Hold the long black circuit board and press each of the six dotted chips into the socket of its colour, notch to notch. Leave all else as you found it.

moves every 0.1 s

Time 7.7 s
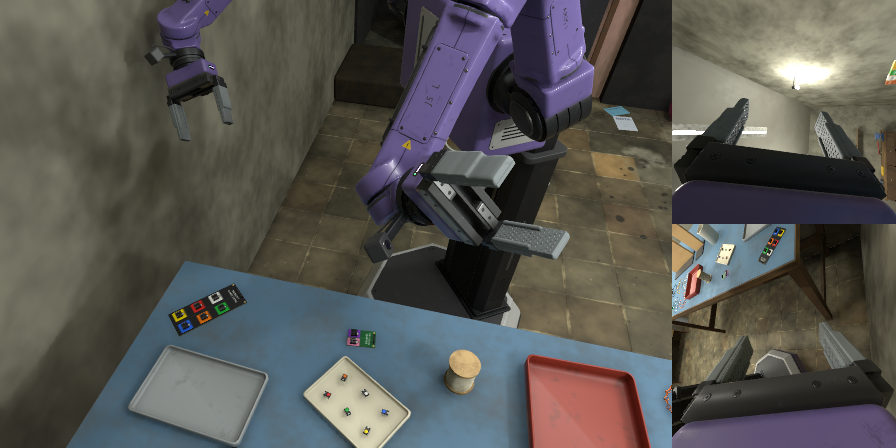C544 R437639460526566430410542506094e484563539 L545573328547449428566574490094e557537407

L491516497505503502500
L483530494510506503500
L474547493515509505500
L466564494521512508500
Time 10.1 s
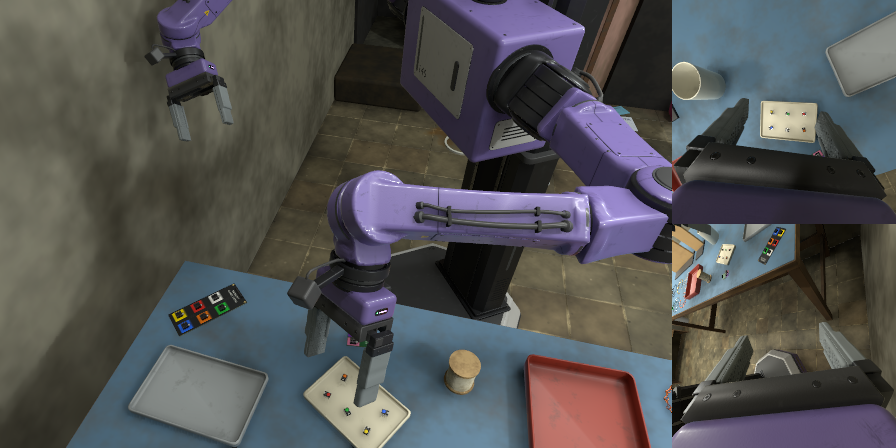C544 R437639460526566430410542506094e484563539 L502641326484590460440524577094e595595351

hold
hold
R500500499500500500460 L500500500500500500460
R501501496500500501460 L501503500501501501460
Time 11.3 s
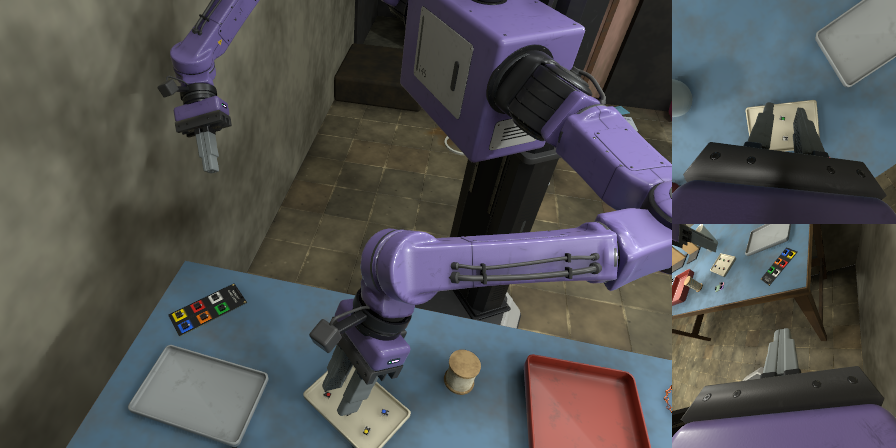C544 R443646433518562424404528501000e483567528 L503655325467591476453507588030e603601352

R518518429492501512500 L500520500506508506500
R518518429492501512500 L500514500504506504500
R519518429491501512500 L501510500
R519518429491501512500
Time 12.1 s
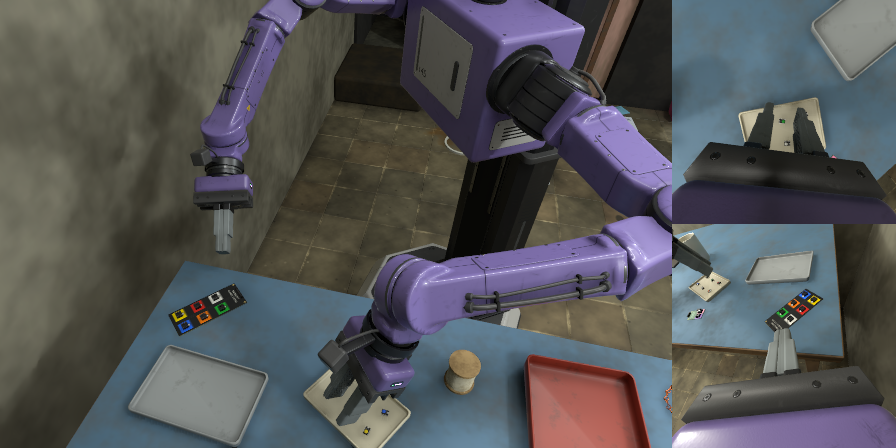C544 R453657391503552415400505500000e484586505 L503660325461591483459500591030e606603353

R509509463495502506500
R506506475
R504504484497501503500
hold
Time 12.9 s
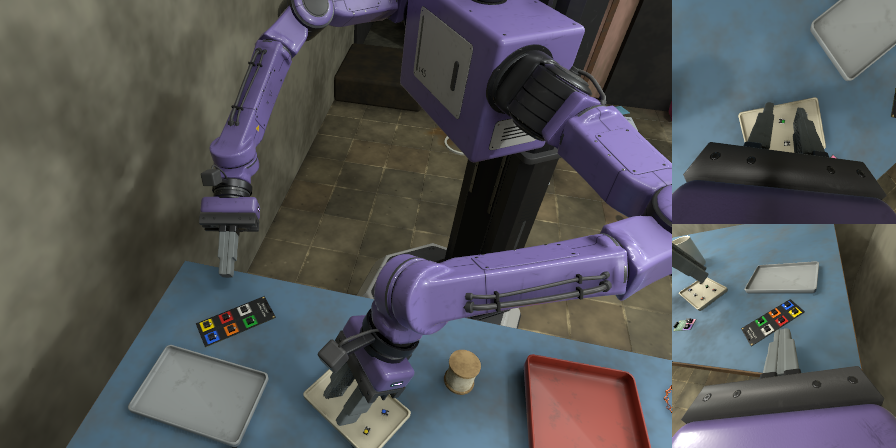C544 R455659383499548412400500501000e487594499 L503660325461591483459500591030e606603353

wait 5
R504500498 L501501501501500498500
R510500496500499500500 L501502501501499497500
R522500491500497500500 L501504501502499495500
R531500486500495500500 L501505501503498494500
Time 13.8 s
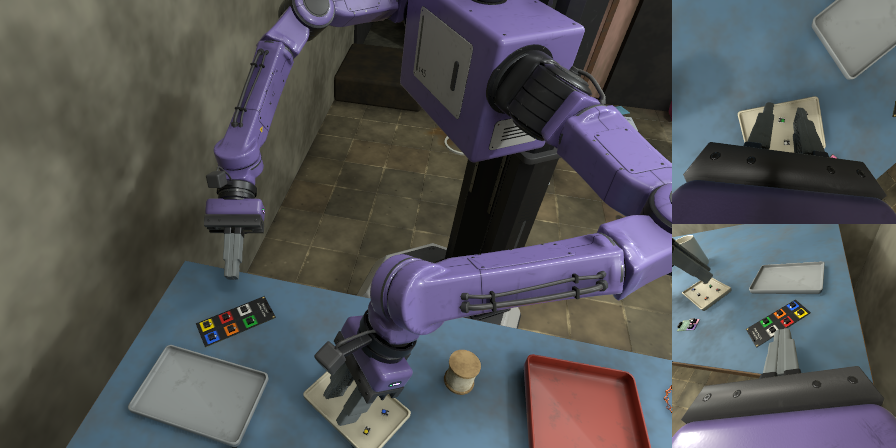C544 R459660381501548412400500499000e487594498 L503660325464592484458500591030e604602353

R535500485500494500500 L501505501503499494500
R532501486500495500500
R524501490 L501502500
R516500493500498500500
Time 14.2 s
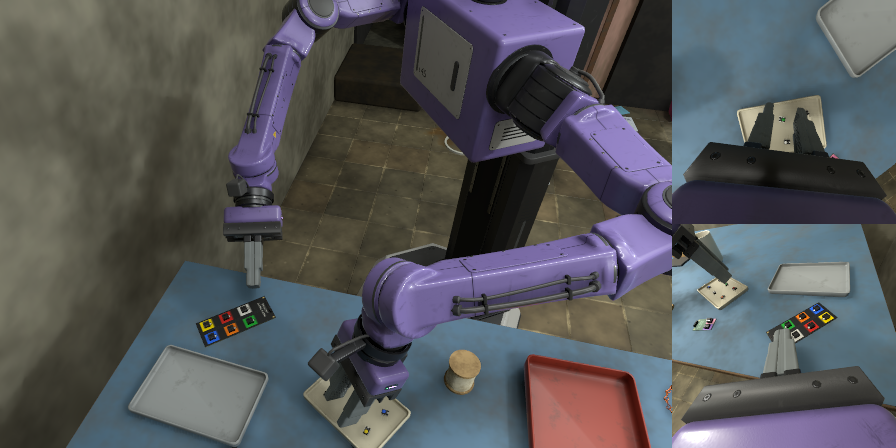C544 R468660377505548413400500495000e489594495 L503662325468594486458500591030e602601352

hold
hold
hold
hold
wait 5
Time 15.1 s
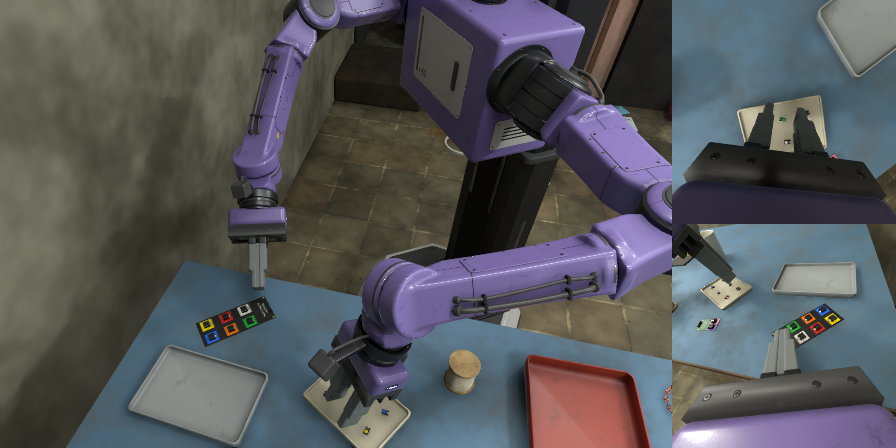C544 R470660376505548413400500494000e490594495 L503662325469594486458500591030e602601352

L500503501500501499486
L500506501
L499509501500502500500
L499509500500501500500
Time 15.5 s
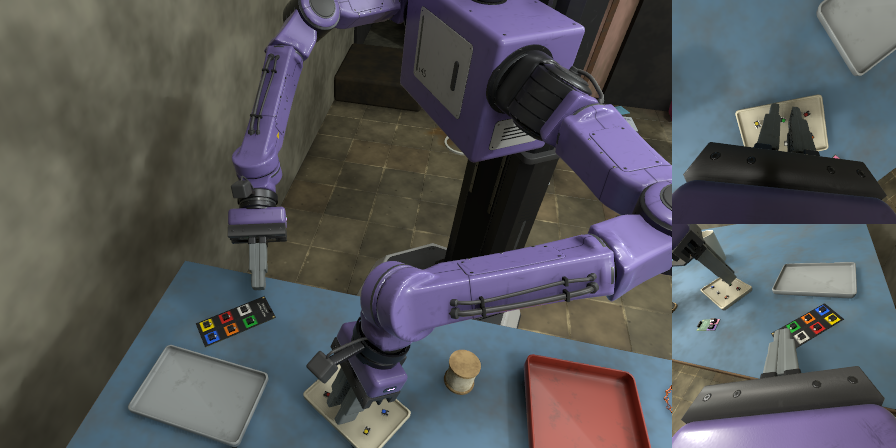C544 R470660376505548413400500494000e490594495 L503663326469594486459500591016e601601352

L500507500
L500505500
hold
hold
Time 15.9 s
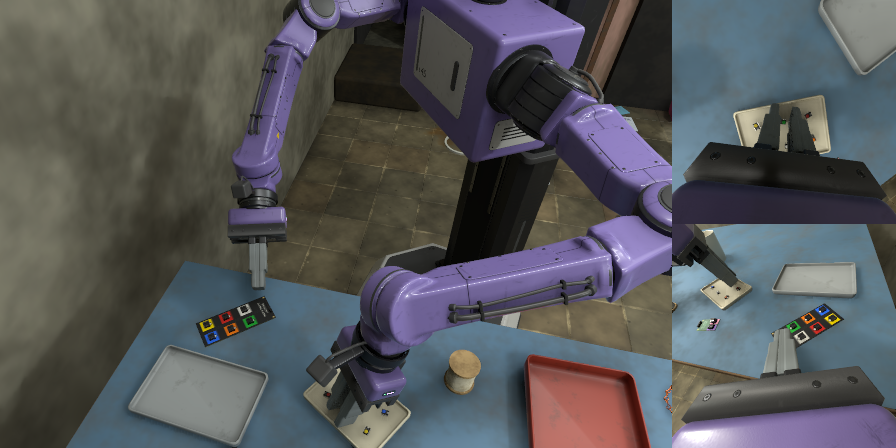C544 R470660376505548413400500494000e490594495 L503665325469594486459500591016e601601352

hold
L500500500500500500484
hold
hold
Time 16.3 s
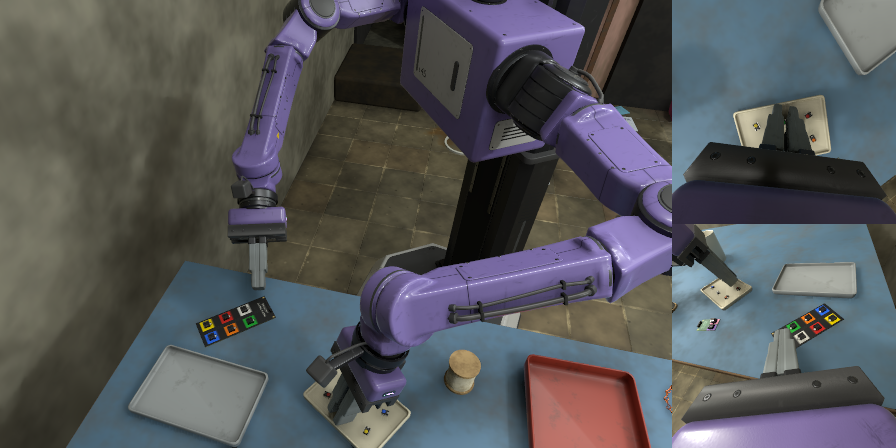C544 R470660376505548413400500494000e490594495 L503665325469594486459500591009e601601352

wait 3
R501499504 L500495501500499500500
R501499506501500500500 L498491502500498500500
R501501508 L495488505500494500500
R502504506501501500500 L491487509500489500500
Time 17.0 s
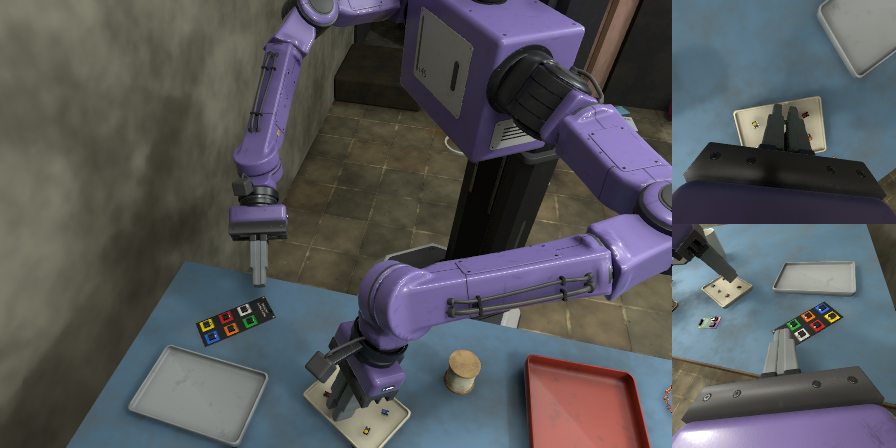C544 R470660378505549413400500494000e489593496 L502663326469594485456500590009e601600352

R501510501500500500500 L487488513500484500500
R500513496 L484490516500479500500
R499512494 L481492517499476500500
R499509495 L480494519499475500500
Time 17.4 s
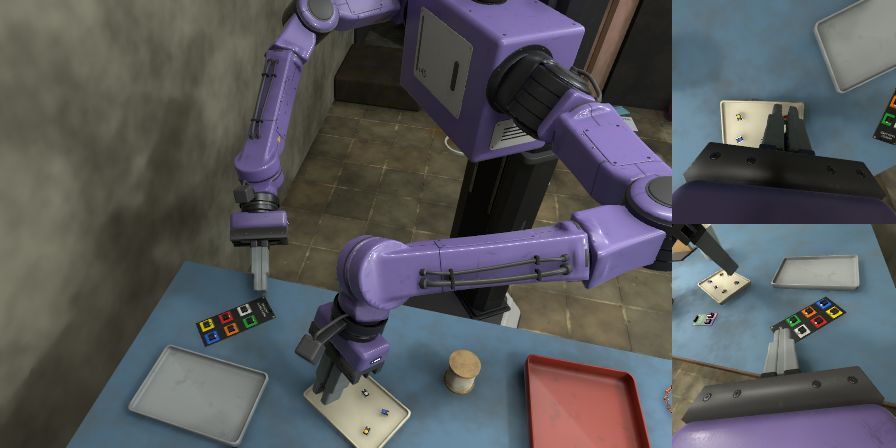C544 R470663377505549413400500494000e489596495 L497660331473594479437500578009e596598351

R499506497 L480496519500475500500
R499504498 L481497520500475500500
R500504499 L481498520500475500500
R500504500 L481498520500474500500
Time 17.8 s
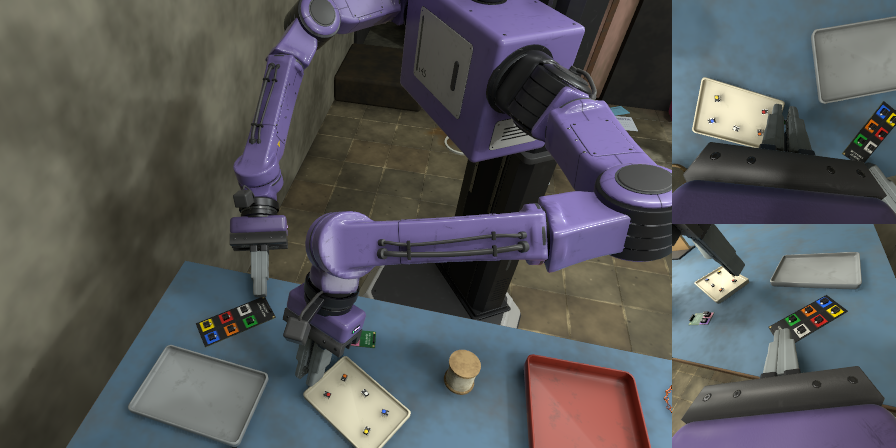C544 R470665376505549413400500494000e490597494 L491659337480594472419500558009e586593351

R500504500 L481498520500474500500e465492503
R500503501 L481498520500474500500
R500504500 L481499521500475500500
L480499521500475500500
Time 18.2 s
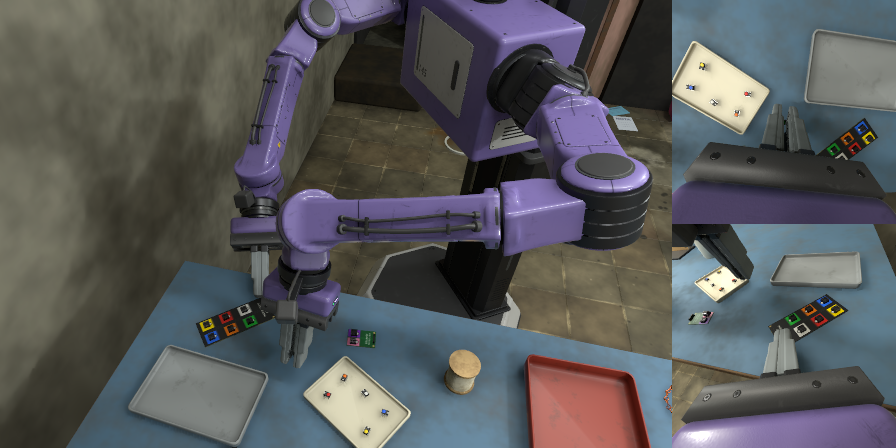C544 R470665376505548413400500494000e490598494 L486658343489594468406500534009e575591352

L480499521500475500500
L481499521500474500500
L481499521500474500500
L481499521500474500500
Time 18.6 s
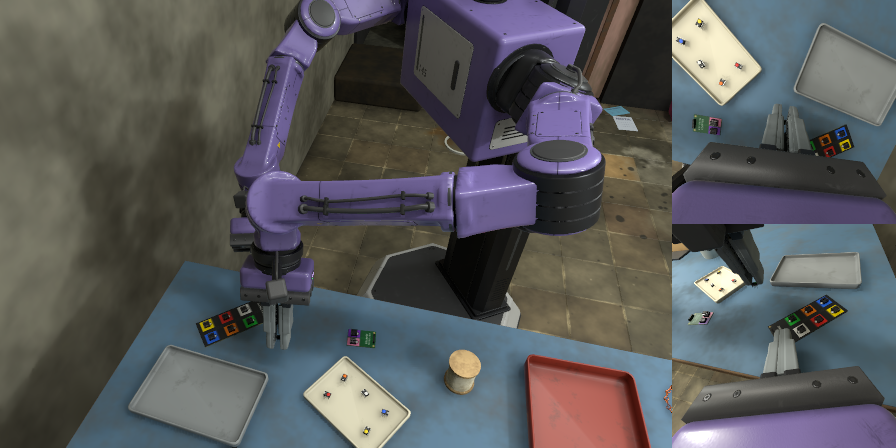C544 R470665376505548412400500494000e490599494 L480658350498594466400500506009e563589355

L481500521500475500500
L480500521500475500500
L480501521500475500500
L481502521500475500500
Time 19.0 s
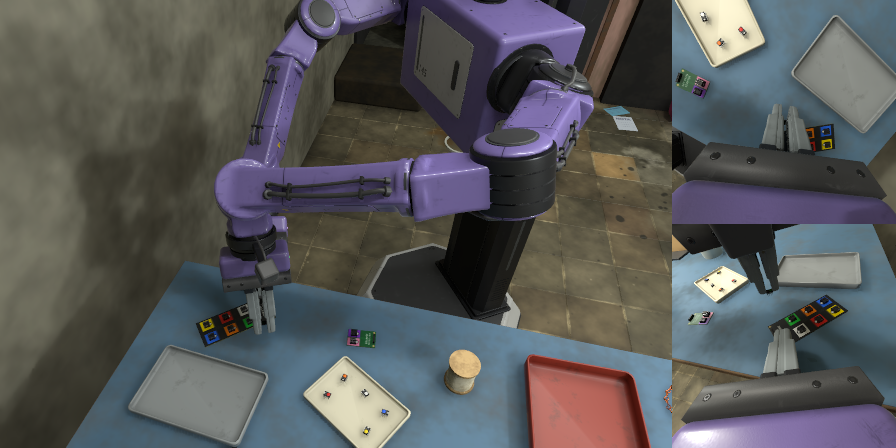C544 R470665376505548412400500494000e490599494 L474658356507594467402500479009e552588361

L482503520500477500500
L485506518500479500500
L487509515500483500500
L490512511500487501500
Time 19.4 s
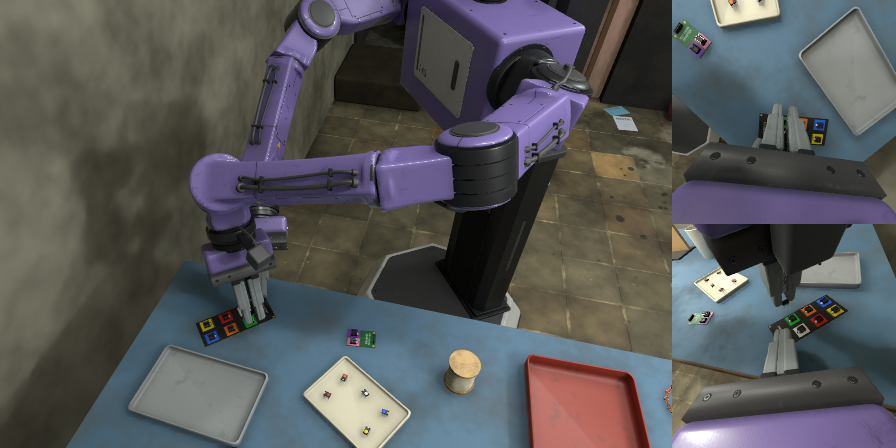C544 R470665376505548412400500494000e490599494 L469660362515594469409500458009e543589366

L493511507500492501500
L496510504
L498506501500498500500
hold
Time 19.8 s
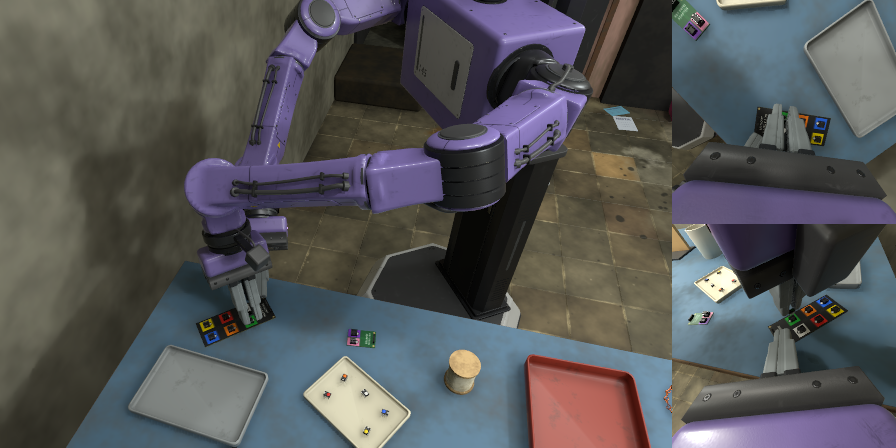C544 R470665376505548412400500494000e490599494 L468662363516594470412500453009e540591368

hold
hold
hold
hold
hold
L499501499
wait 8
L500504500
L500506499
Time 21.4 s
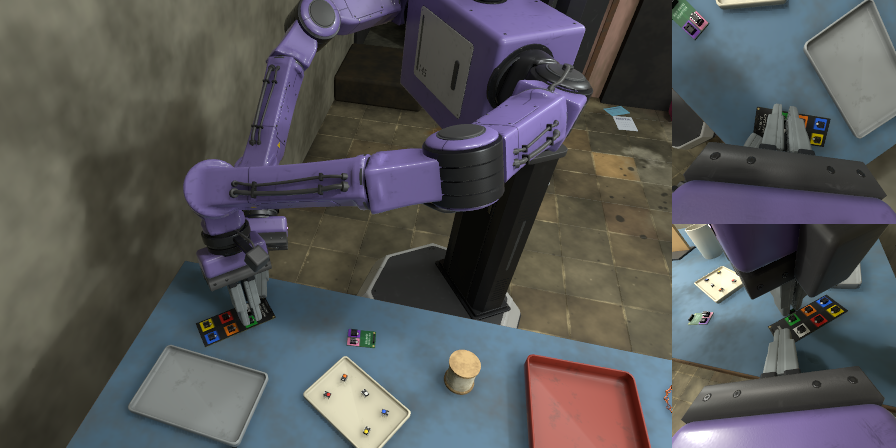C544 R470665376505548412400500494000e490599494 L468663363516594470412500453009e540592368

L501507499
L500506499
L500505499
L499504500
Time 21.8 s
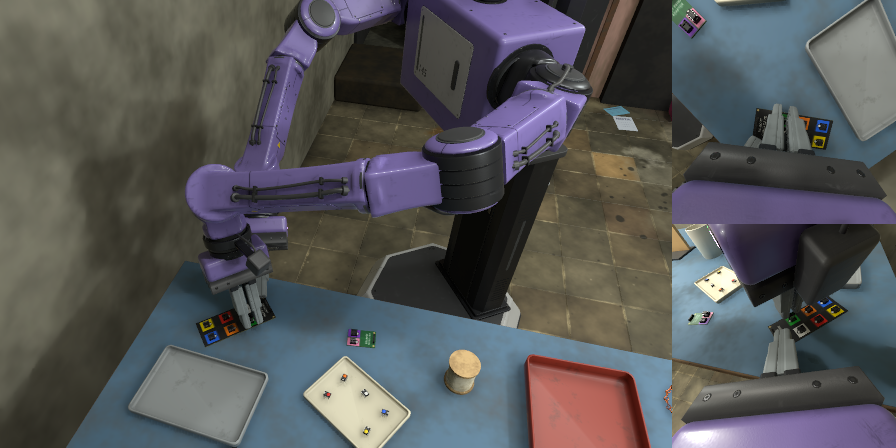C544 R470665376505548412400500494000e490599494 L468664363516594470412500453009e540592368

L499504500
L499504500
hold
hold
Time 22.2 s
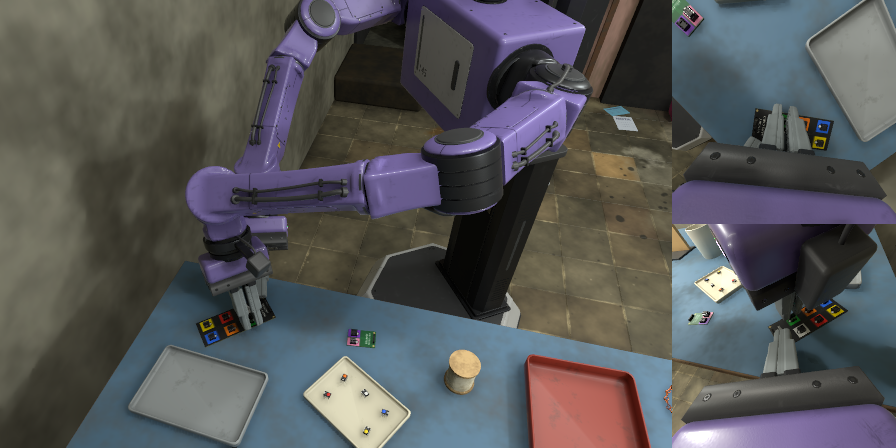C544 R470665376505548412400500494000e490599494 L468665363516594469412500453009e540593368

L500502500
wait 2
L500504500
L500506500
L500508500
L500510500
L500511500
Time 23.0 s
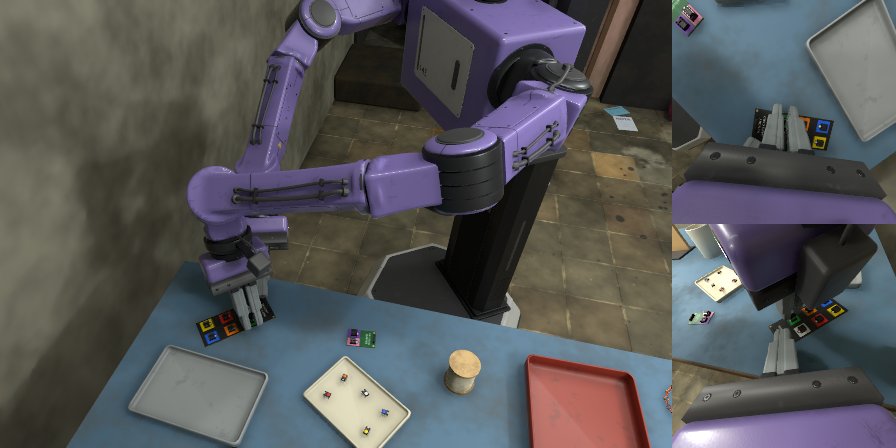C544 R470665376505548412400500494000e490599494 L468665363515594469412499453009e540593368

L500512500
hold
hold
L500507500
L500503500
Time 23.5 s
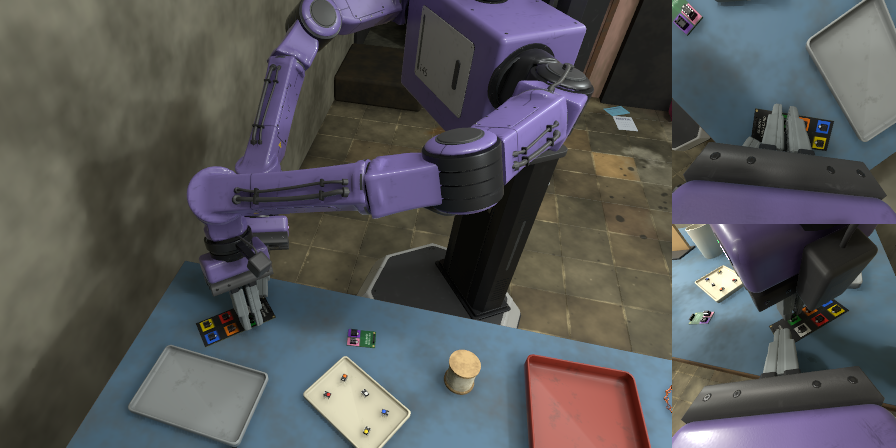C544 R470665376505548413400500494000e490599494 L468666363515594469412499453009e540593368

L500501500
L500500500
L500499500
hold
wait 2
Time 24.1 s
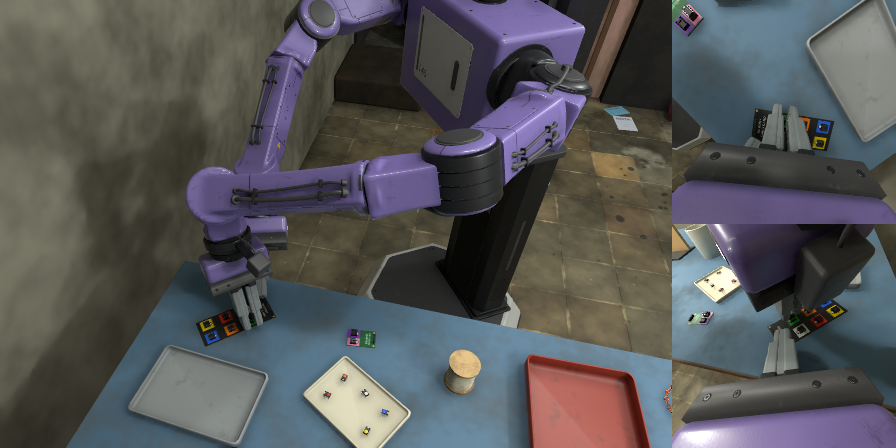C544 R470665376505548412400500494000e490599494 L468665363516594469412500453009e540593368

L500499500500500500510
L500499500500500500506
hold
hold
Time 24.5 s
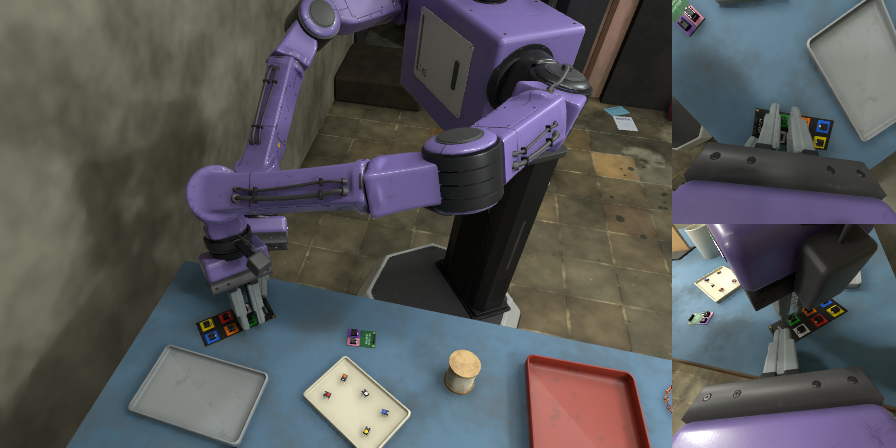C544 R470665376505548412400500494000e490599494 L468665363516594469412500453015e540593368

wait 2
L501497498
L504493496
L513488490500499500500
L523487483501498500515
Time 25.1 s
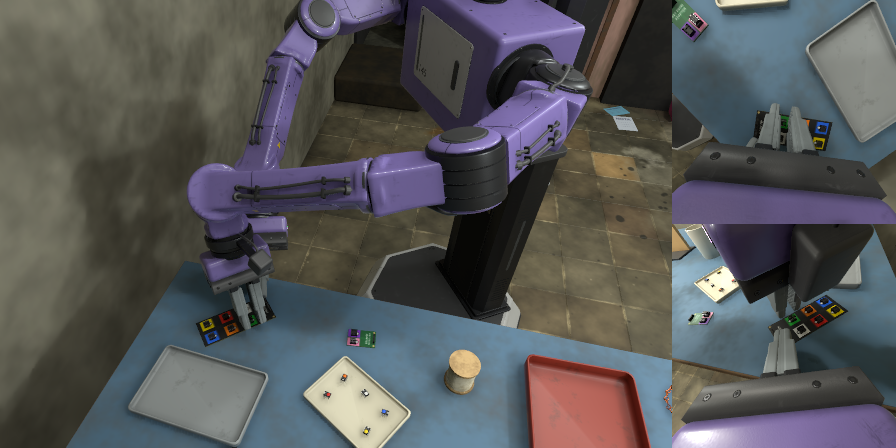C544 R470665376505548412400500494000e490599494 L470663362516594469412499453015e541592367

L538488473501497500500
L550490465500496500500
L558493460500495499500
L561495458500495499500
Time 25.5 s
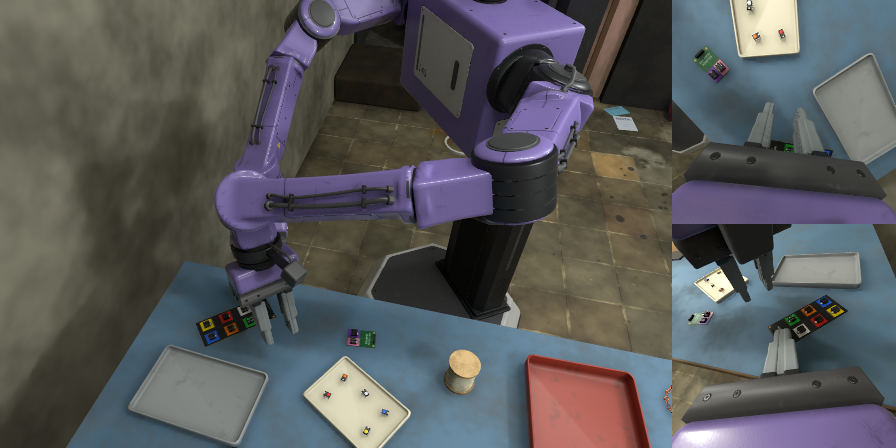C544 R470665376505548412400500494000e490599494 L483659353516594470414499450030e555589359

L562496457500495499500
L562497458500495499500
L558499461500495499500
L551501466500496499500
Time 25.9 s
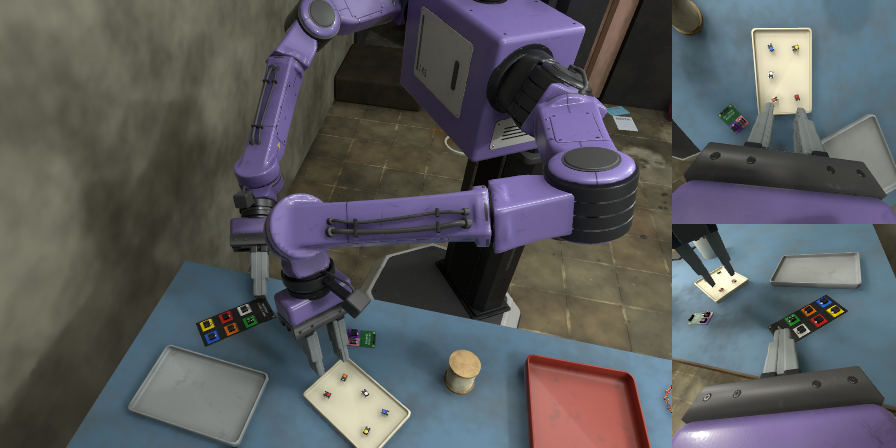C544 R470665376505548412400500494000e490599494 L502658339518594471416499445030e574590352

L540506473500496499500
L530510479
L519511486
L510510492
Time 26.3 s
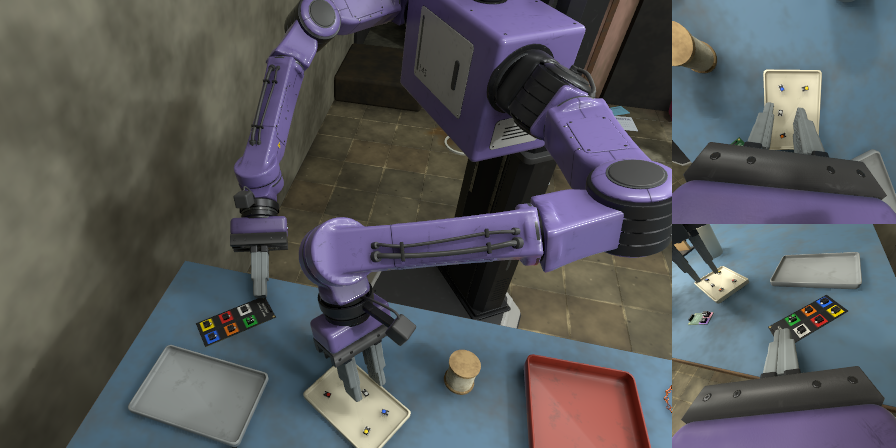C544 R470665376505548412400500494000e490599494 L513660332519594472418500443030e584593351

hold
hold
hold
hold
hold
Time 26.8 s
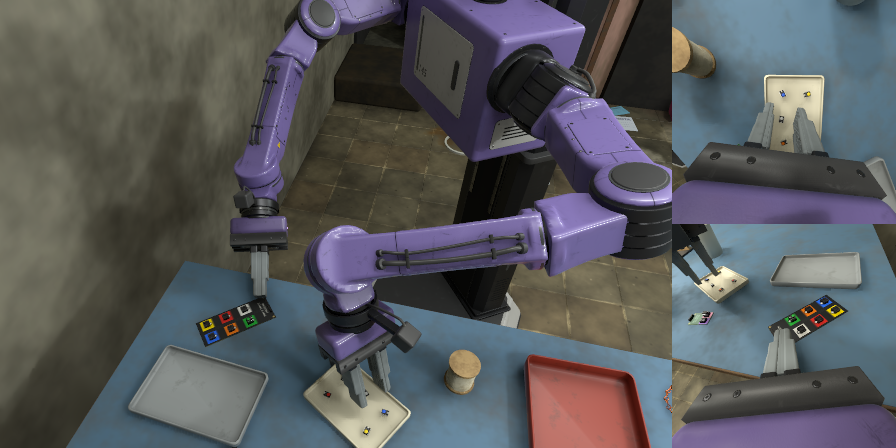C544 R470665376505548412400500494000e490599494 L514662331520594472418500442030e585593351

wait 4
L500504500501500500485
L500507500501501500500
L500509500
L500509500
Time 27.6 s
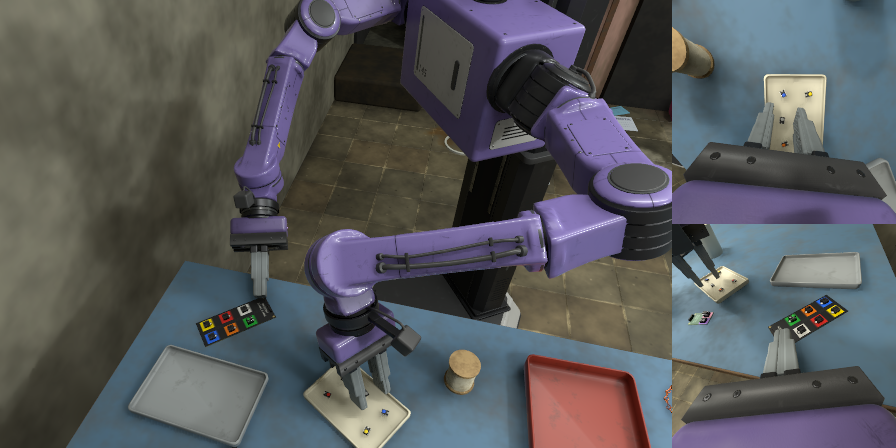C544 R470665376505548412400500494000e490599494 L514663331520594472418500443030e585593351

L500508500
L499506500
L499504500
hold
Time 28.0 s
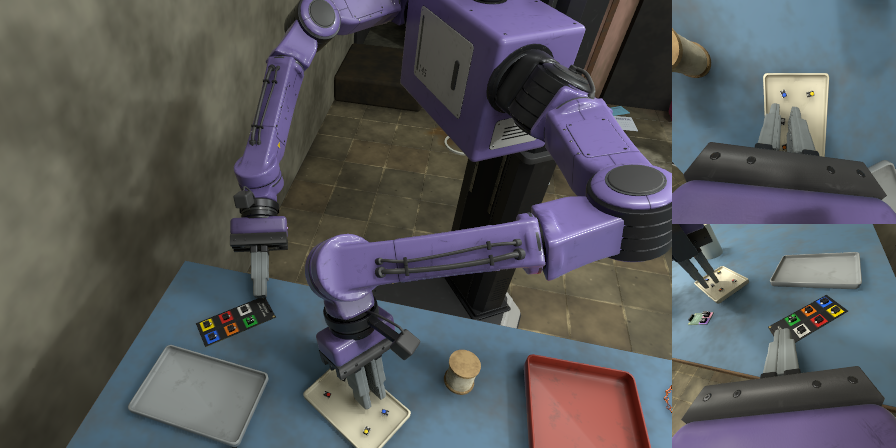C544 R470665376505548412400500494000e490599494 L514665331520594472418500443015e584594351

hold
hold
L500500500500500500485
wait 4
L499501499
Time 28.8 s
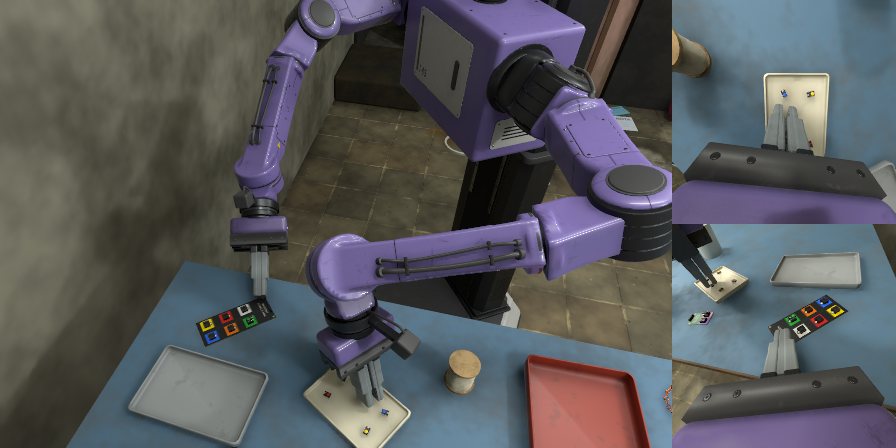C544 R470665376505548412400500494000e490599494 L514665331519594472418500443007e585594351

hold
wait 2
L499496500500501500500
L497492502500503500500
L493489504500507500500
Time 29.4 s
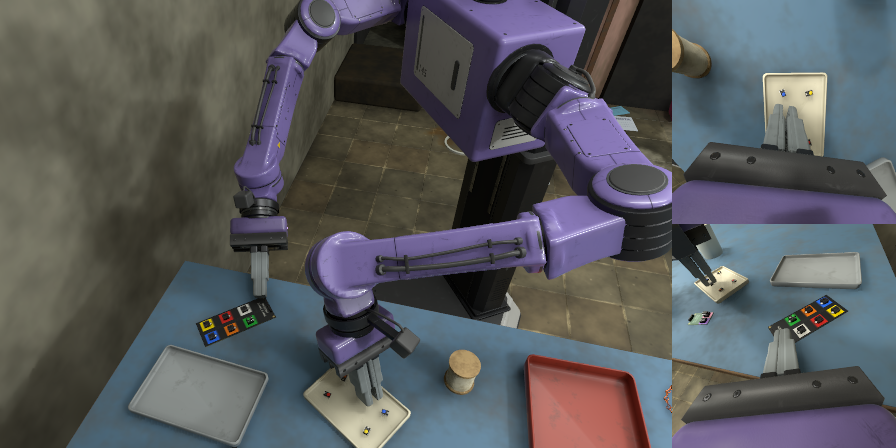C544 R470665376505548412400500494000e490599494 L513664331519594472417500445007e585594351

L488490507500511500500
L481492511500516500500
L476495513500521500500
L473497515500524500500
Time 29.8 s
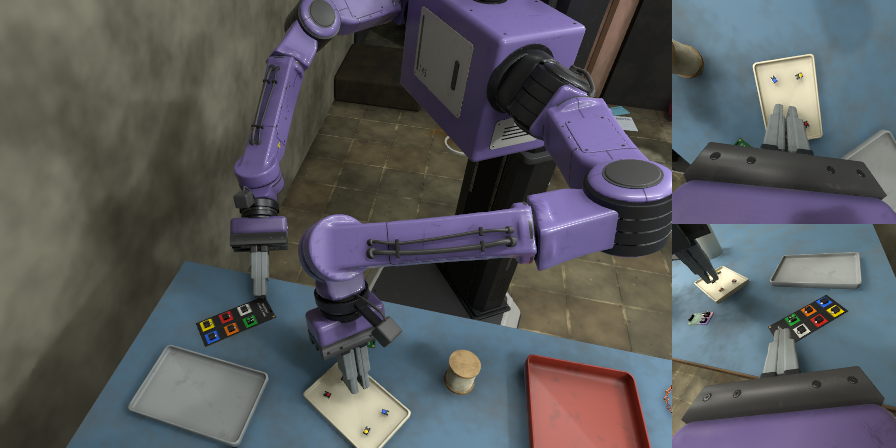C544 R470665376505548412400500494000e490599494 L508661335514594469408500460007e583592351

L472499516500526500500
L471501516500526500500
L471502516500527500500
L471502516500526500500
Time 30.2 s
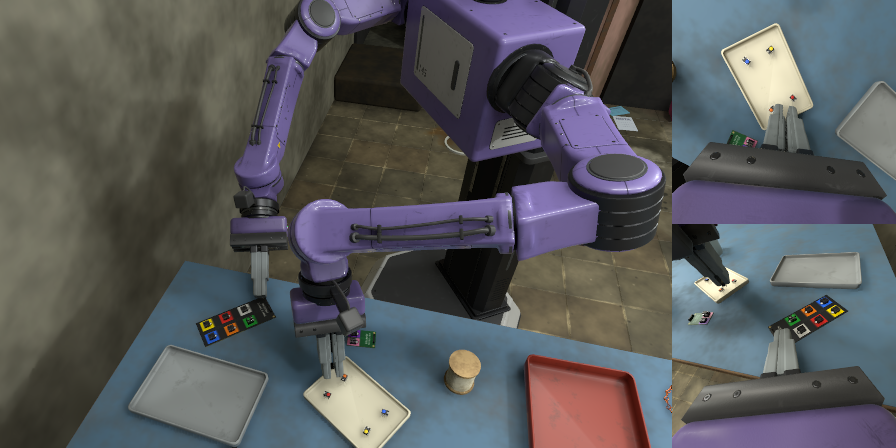C544 R470665376505548412400500494000e490599494 L499661340505594466401500487007e578591352

L471502517500527501500
L471502517500526501500
L470502518500526501500
L470501518500526500500
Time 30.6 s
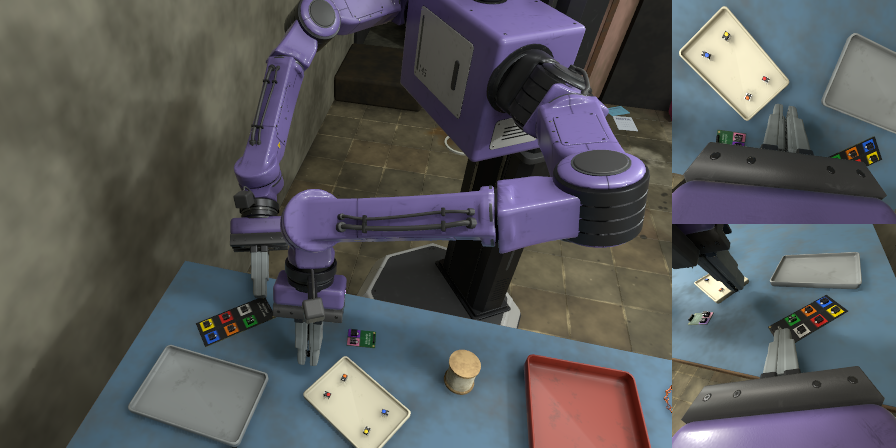C544 R470665376505548412400500494000e490599494 L490662345495594466401500515007e574590352

L470500519500527500500
L471500519500527500500
L471499520501527500500e486502503
L471498520501526500500
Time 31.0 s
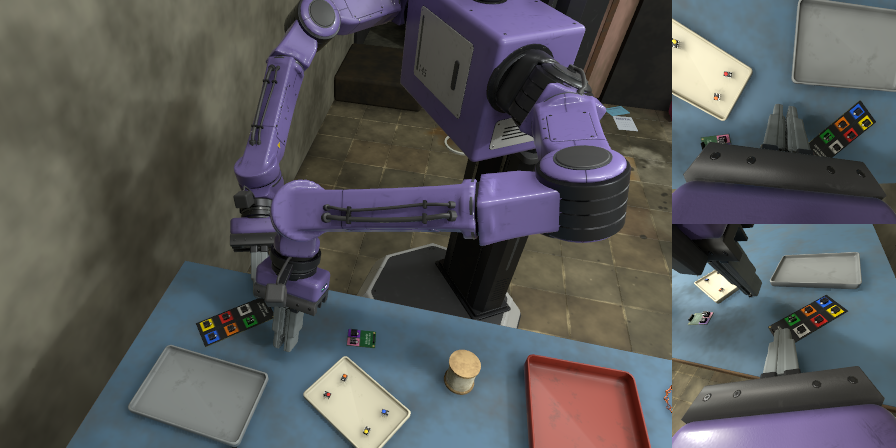C544 R470665376505548412400500494000e490599494 L481661351486594469410501543007e570589353

L470497522501526501500
L470497523500526501500
L470496524500526501500
L471497525500526500500
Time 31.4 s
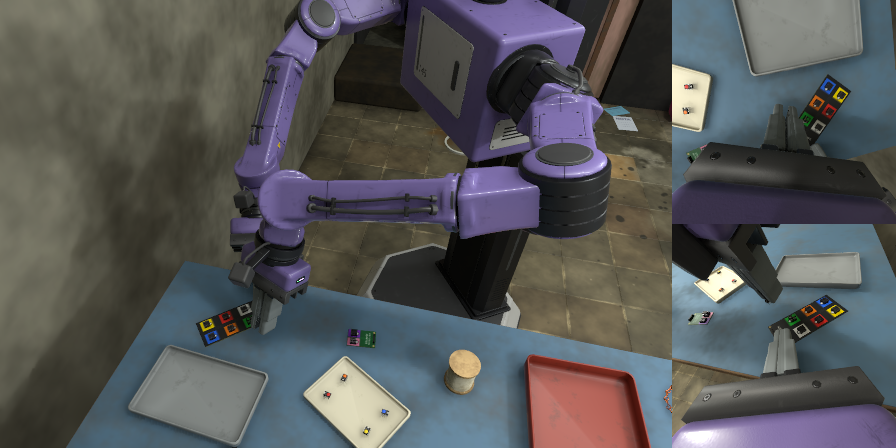C544 R470665376505548412400500494000e490599494 L472660359478594474425500566007e565589355

L471497526500526500500
L473498525500524500500
L476500523500522501500
L481504520500518501500
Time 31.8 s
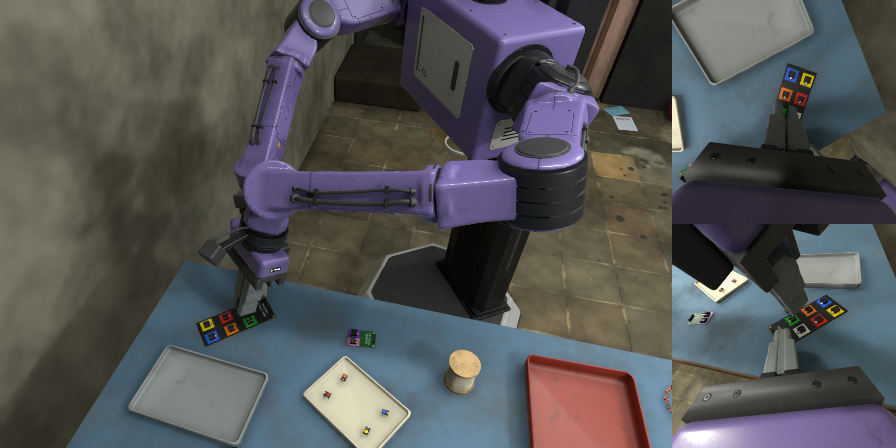C544 R470665376505548412400500494000e490599494 L464660367472594481444500583007e559589357

L485507516500514501500
L490509511
L494508506501505500500
hold
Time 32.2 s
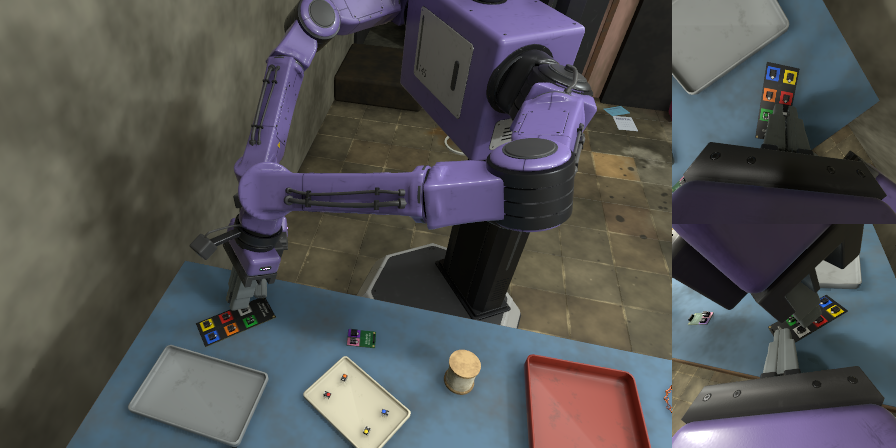C544 R470665376505548412400500494000e490599494 L461662370470594484453500588007e557590358

hold
hold
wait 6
L499504499
L499507499
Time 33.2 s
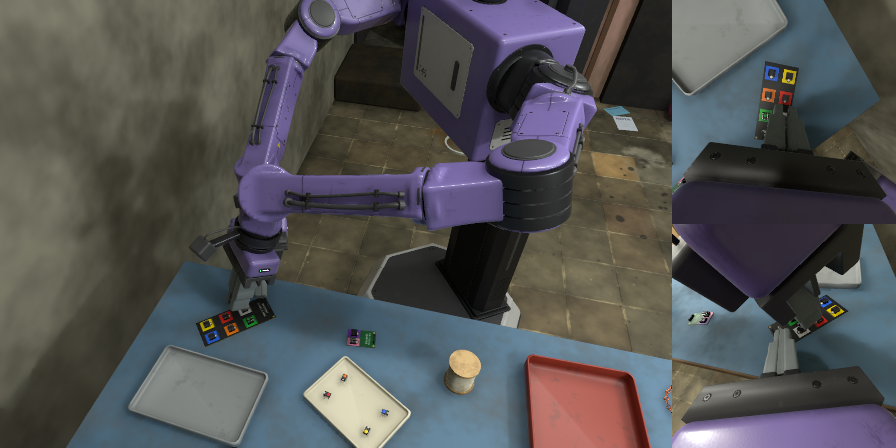C544 R470665376505548412400500494000e490599494 L461663370470594484453500588007e556590358

L499508499
hold
L499504500
L500504500
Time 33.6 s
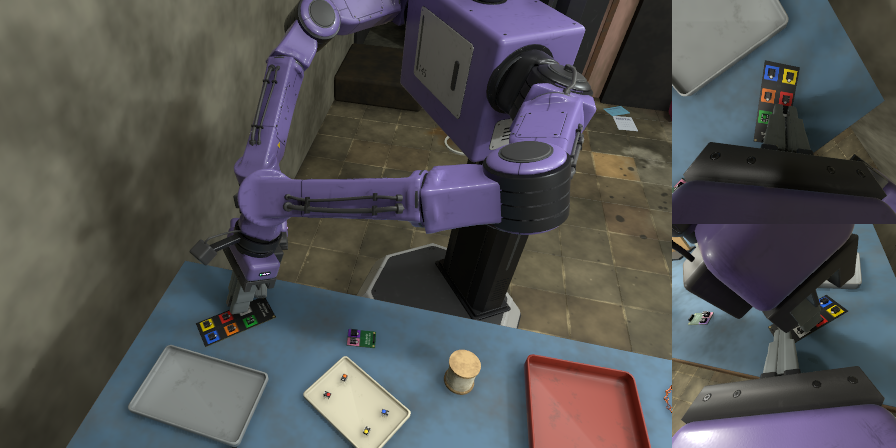C544 R470665376505548412400500494000e490599494 L461664370470594484453500588007e556591358

L500504500
L500504499
hold
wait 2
L500504500
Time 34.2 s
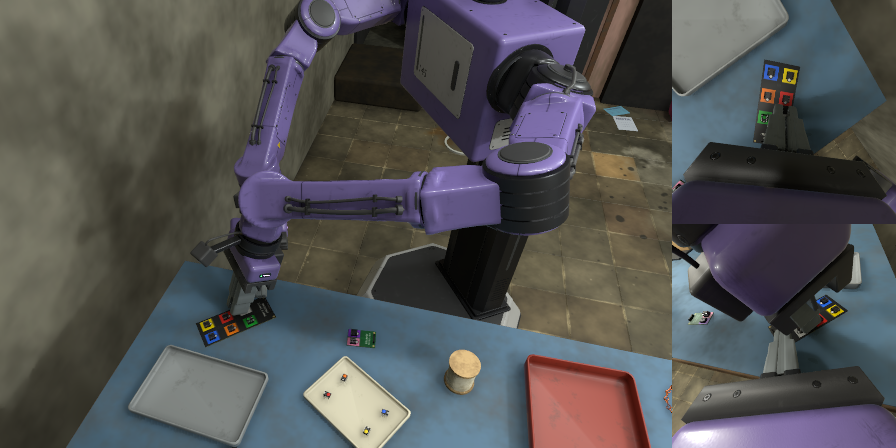C544 R470665376505548412400500494000e490599494 L461665370469594484453500588007e556591358

L500506500
L500508500
L500510500
L500511500500500499500
L500512499
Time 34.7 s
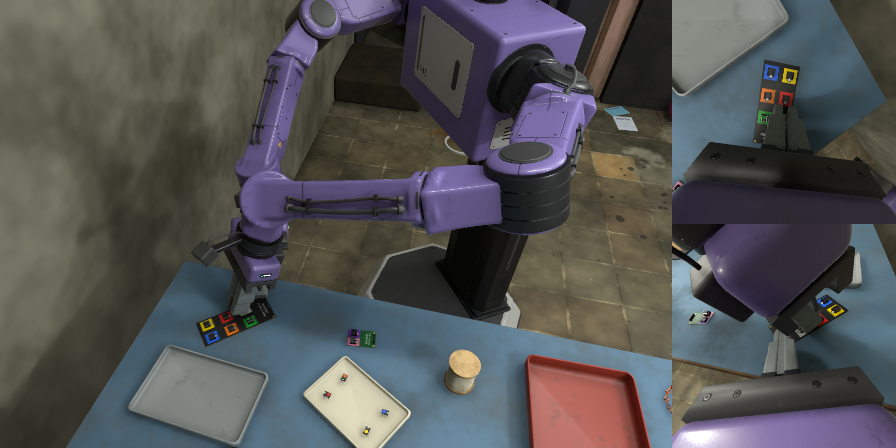C544 R470665376505548412400500494000e490599494 L461665370469594484453500588007e556591358

hold
hold
L500507499
L500504499
L500501499
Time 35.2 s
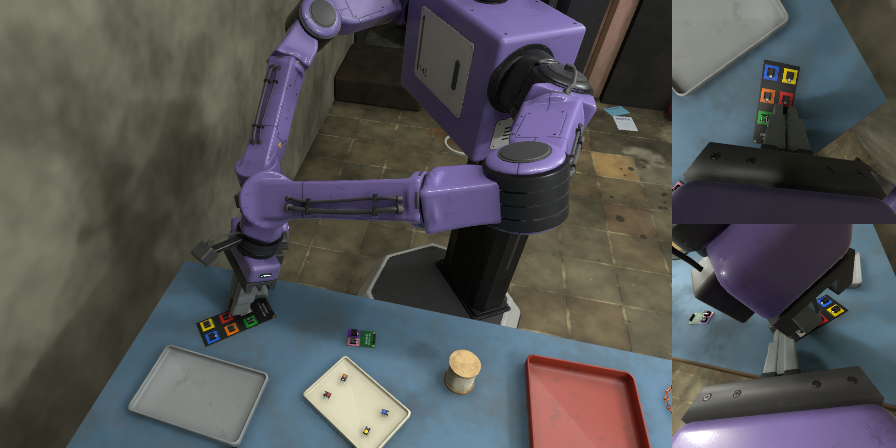C544 R470665376505548412400500494000e490599494 L461665370469594484453500588007e556591358

L500500499
L500499499
hold
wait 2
L499499500500500500510
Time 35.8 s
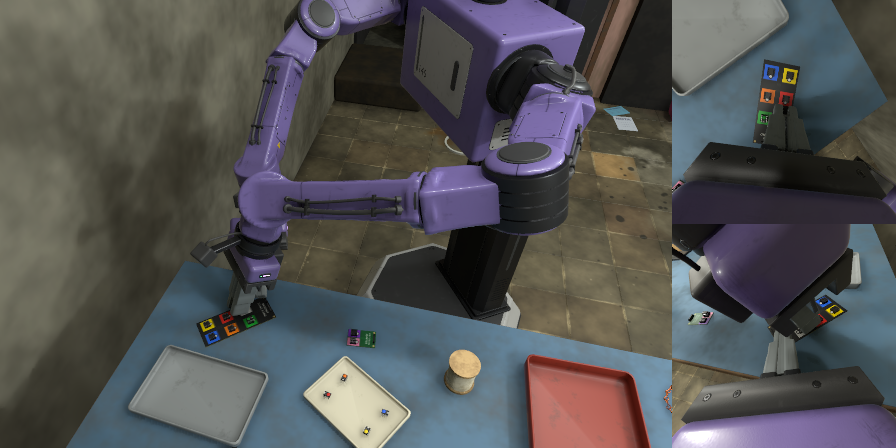C544 R470665376505548412400500494000e490599494 L461665370470594484453500588007e556591358

L499499500500500500507
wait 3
L500501500
hold
hold
L500497498500501500500
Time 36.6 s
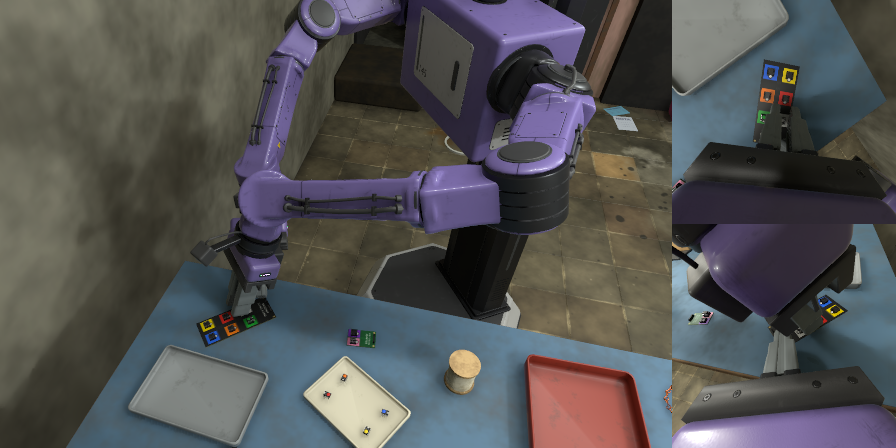C544 R470665376505548412400500494000e490599494 L461665370470594484453500588014e556591358

L502493495500502500500
L506490488499506501500
L511491481499511502516
L518493474499517503500
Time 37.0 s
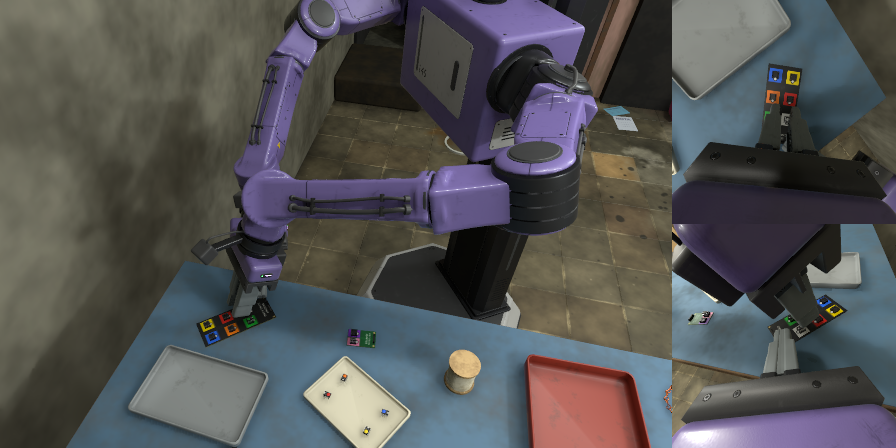C544 R470665376505548412400500494000e490599494 L463662367468594485457500590028e559590357

L525496470499521504500
L530498468499523505500
L534499470499525505500
L537499472499525505500
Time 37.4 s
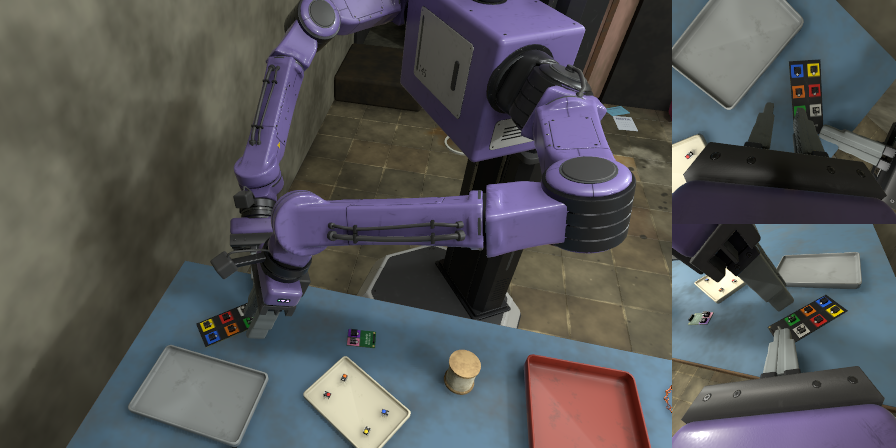C544 R470665376505548412400500494000e490599494 L471661358461592492480500598030e574593352

L539498475499526505500
L540496476500526505500
L541495478500526504500
L543495478501526504500
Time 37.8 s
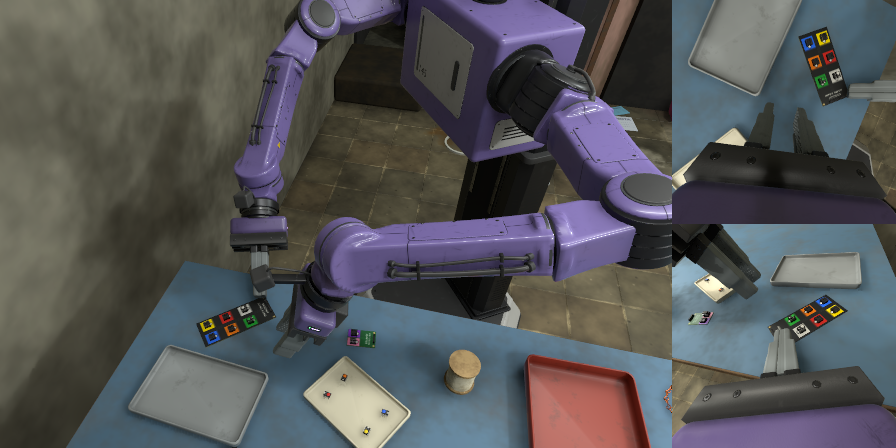C544 R470665376505548412400500494000e490599494 L483660350456590503507500600030e591597351

L543495479501525504500
L540496480501524504500
L535498482501521503500
L528502485501517502500
